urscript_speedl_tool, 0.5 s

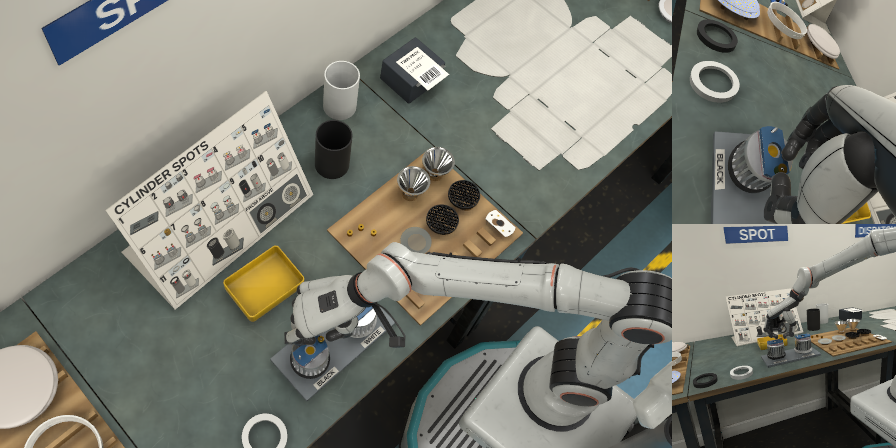R 31 1476 476, 1 100 1, -98 1 -18, 7, tips 24 46 155, 25 88 157, 9 61 105, -14 57 93, -30 56 84. Base. Camera 1566, 4 89 45, 100 -4 0

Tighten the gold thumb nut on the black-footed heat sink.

speedl(in_tool([0.002, 0.004, 0.000, 0.00, 0.00, -1.19]), a=5)
rq_move(242)
set_thumb([0.000, 0.000, 0.000])
set_index([0.000, 0.000, 0.000])
set_middle([0.000, 0.000, 0.000])
set_ring([0.000, 0.000, 0.000])
set_little([0.000, 0.000, 0.000])
set_base([0.000, 0.000, 0.000])
